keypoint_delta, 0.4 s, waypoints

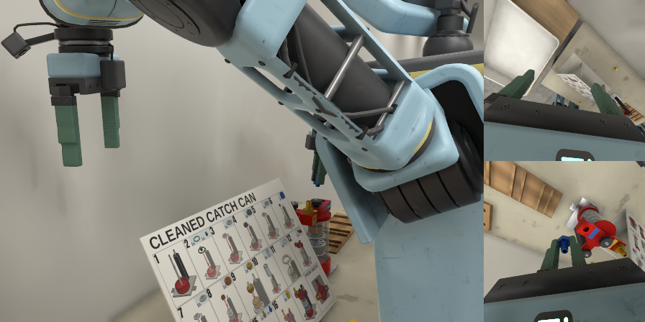R 198 295 1114, -14 99 -2, 23 1 -97, 21. L -199 103 569, 0 100 0, 10 0 99, 110. Base. Camera 515, 0 21 98, 100 2 0

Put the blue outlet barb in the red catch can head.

R505517456499501484509500501 L500500500499501500500501500 B500500500
